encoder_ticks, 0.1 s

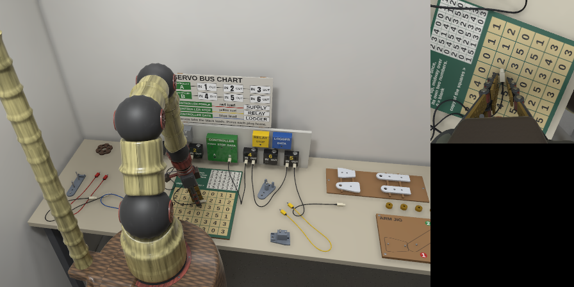R joints -14 27 62 75 -36 17 111, 531 74 31, 9 -16 -98, -89 -46 0, 21. Torso joints 355. Base. Camera -543 -373 1264, 74 24 -63, 27 -96 -5
1892,2354,2749,2896,1642,2243,3307,21,355,0,0,2048

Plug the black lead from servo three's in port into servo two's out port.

1892,2356,2750,2894,1641,2244,3309,0,355,0,0,2048
